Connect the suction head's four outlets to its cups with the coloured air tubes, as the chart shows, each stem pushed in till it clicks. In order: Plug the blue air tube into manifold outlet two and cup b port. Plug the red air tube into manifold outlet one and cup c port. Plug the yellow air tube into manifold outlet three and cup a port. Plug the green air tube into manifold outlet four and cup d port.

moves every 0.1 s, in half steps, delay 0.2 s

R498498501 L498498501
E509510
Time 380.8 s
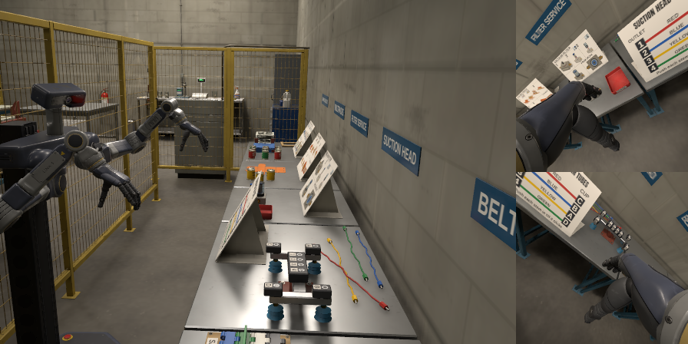C514 R391611585500600500600500502096t515488623i521606624m504606625r487607622l472604602e314609552 L424600772500600500400500498096t515512623i521394624m504394625r487393622l472396602e345598799

L497500499 E531536
R497500499 E558568
E581595
E590605
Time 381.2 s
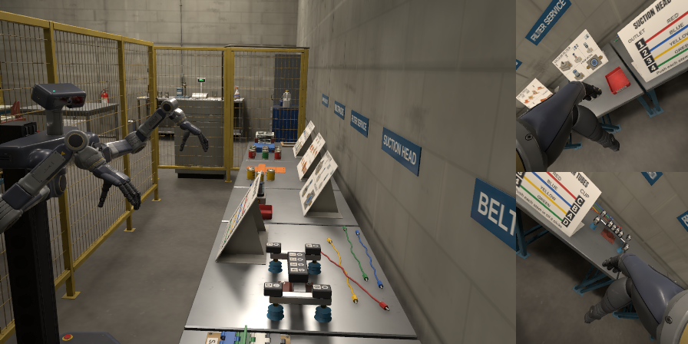C514 R392611585500600500600500502096t515488623i521606624m504606625r487607622l472604602e315609552 L424600772500600500400500498096t515512623i521394624m504394625r487393622l472396602e345598799

E581594
E556565
hold
hold
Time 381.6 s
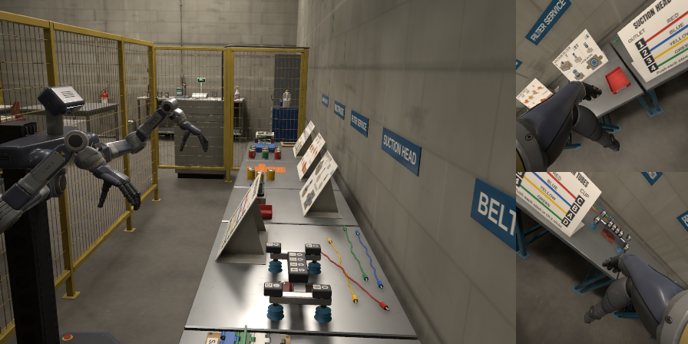C514 R391611585500600500600500502096t515488623i521606624m504606625r487607622l472604602e315609552 L424600772500600500400500498096t515512623i521394624m504394625r487393622l472396602e345598799

hold
hold
hold
hold
hold
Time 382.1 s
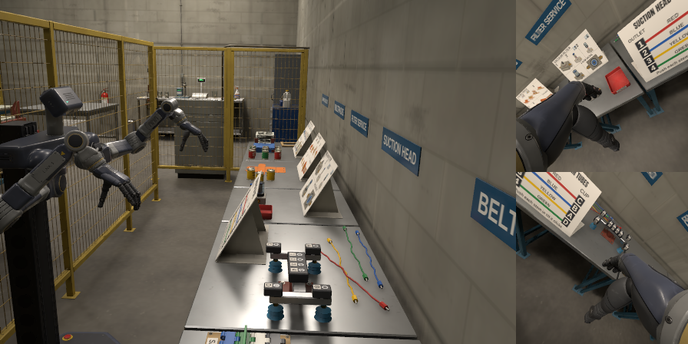C514 R391611585500600500600500502096t515488623i521606624m504606625r487607622l472604602e315609552 L424600772500600500400500498096t515512623i521394624m504394625r487393622l472396602e345598799

Lm500503500
Li498500500m500520498r500513502l500503502
Li496500500m500547483r501546492l502524507
Li495500500m502554459r502560468l506556494
Lm503537455r502547450l507559464
Li498500500m502513470r502519457l504535454
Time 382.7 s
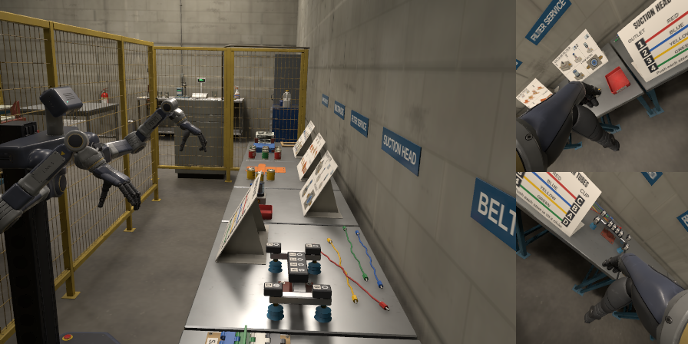C514 R391611585500600500600500502096t515488623i521606624m504606625r487607622l472604602e315609552 L424600772500600500400500498084t515512623i518395624m504432615r488428619l473414609e345598799

Ll501507469
Lm500500496l500499487
Lr500499497l500499496
Rm500497500 Lr500500498l501500498
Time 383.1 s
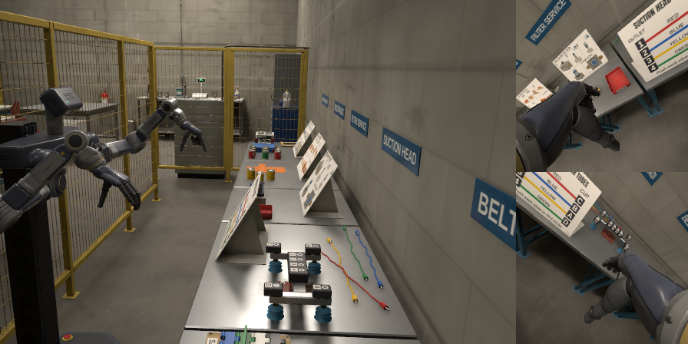C514 R391611585500600500600500502096t515488623i521606624m504606625r487607622l472604602e315609552 L424600772500600500400500498072t515512623i515395624m506456575r490460568l478461563e345598799

Ri498500500m500480498r500487501l500497502 Lr500500499l501500499
Ri496500500m501453483r500460494l502476507
Ri495500500m502445459r502440468l506444494
Rm502463455r503451451l507441464
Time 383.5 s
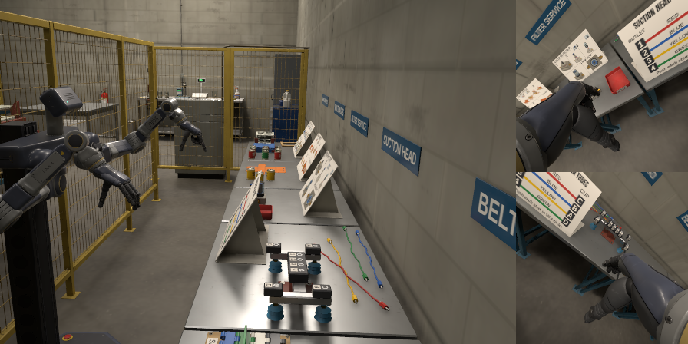C514 R391611585500600500600500502095t515488623i520606624m504591624r487597623l472602604e315609552 L424600772500600500400500498072t515512623i515394624m506456574r490460566l479461560e345598799

Ri498500500m501487469r502478455l504465454
Rr501496477l501493469
Rl500501487
Rr500500498l500501496
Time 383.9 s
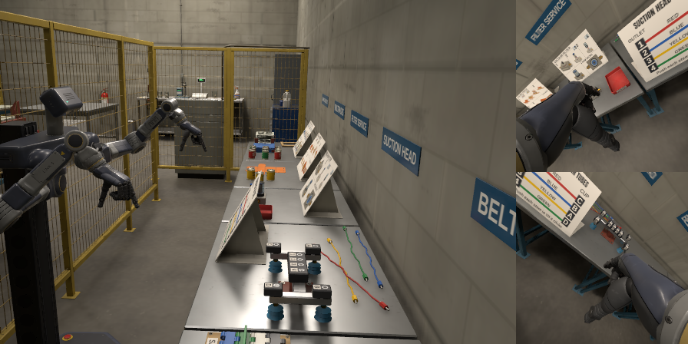C514 R391611585500600500600500502072t515488623i516605624m506544576r490539571l478538568e315609552 L424600772500600500400500498072t515512623i515394624m506456574r490460566l479461560e345598799

R498496502l501500498 L498496500
R498488502r500501499l501500499e502490500 L498488500e500490500
R498478500e500478500 L498478500e500478500
R496470500l500500499e500470500 L496470500e500470500
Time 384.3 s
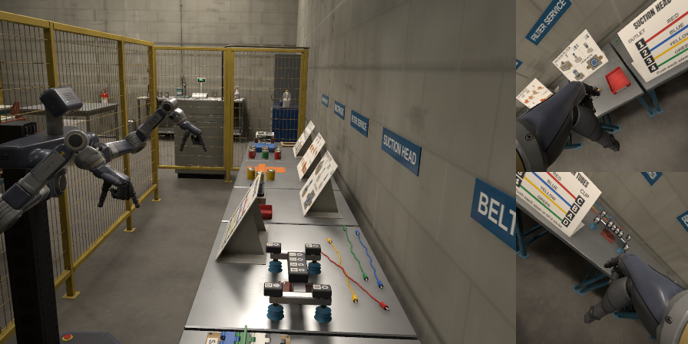C514 R392610585500600500600500502072t515488623i515606624m506544574r490540567l479539561e315609552 L424599772500600500400500498072t515512623i515394624m506456574r490460566l479461560e345598799

R496462500e502464500 L496462500e502464500
R498454500e502456500 L498452500e502456498
R498450500e504452500 L498448500e504454496
R498460500e504462500 L498460500e504464498
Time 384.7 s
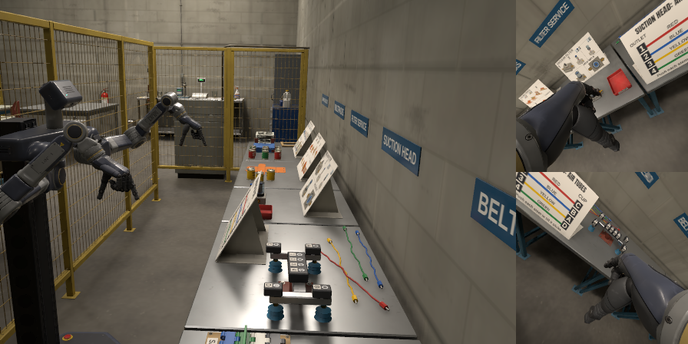C514 R391603585500600500600500502072t515488623i515606624m506544574r490540566l479539560e315602552 L424591772500600500400500498072t515512623i515394624m506456574r490460566l479461560e345591799

R498462500e502464500 L498464502e502466500
R498458500e502458500 L498458502e500458500
R496458500e502460500 L496458500e500460500
R496460500e502460500 L496460500e502462500
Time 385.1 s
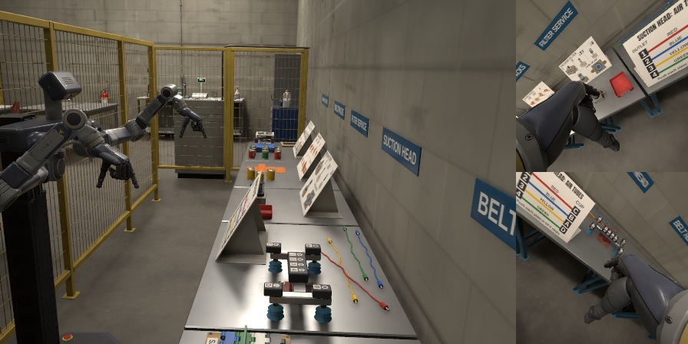C514 R392593585500600500600500502072t515488623i515606624m506544574r490540566l479539560e315593552 L425582772500600500400500498072t515512623i515394624m506456574r490460566l479461560e345582799

R498454500e502456500 L498454500e502456498
R498460500e502460500 L498460500e502460498
R498468500e502468500 L498468500e502468500
R498464500e502464500 L498464500e500464500
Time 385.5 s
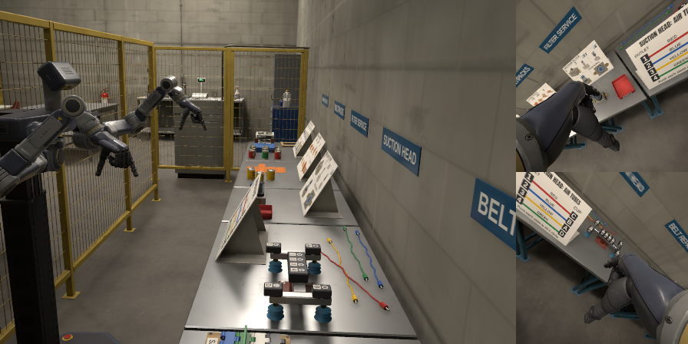C514 R391584585500600500600500502072t515488623i515606624m506544574r490540566l479539560e315583552 L424572772500600500400500498072t515512623i515394624m506456574r490460566l479461560e345572799

R498464502e502464500 L496464500e500464500
R498466502e502466500 L496464502e500466500
R498464500e502466500 L498464502e502466500
R496458500e502460500 L498458500e504460498
